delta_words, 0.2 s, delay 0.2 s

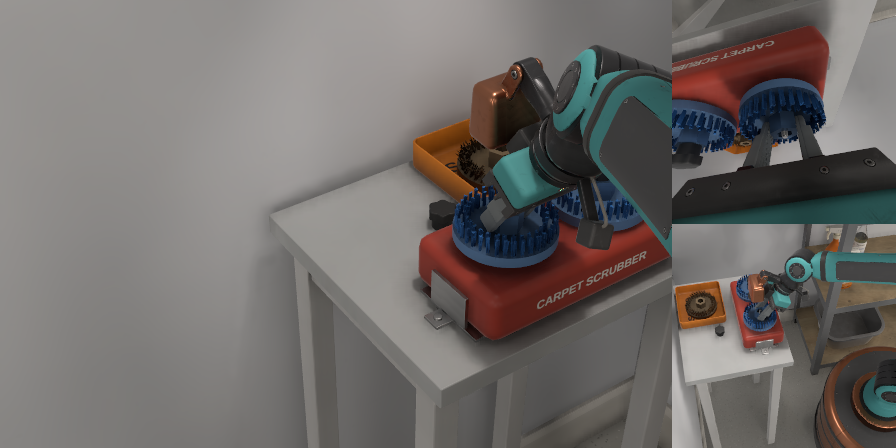R 158 642 878, -29 84 46, -85 0 -53, 32. Camera 753, -2 60 80, 100 3 0

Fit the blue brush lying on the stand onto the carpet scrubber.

R down 10 close 9
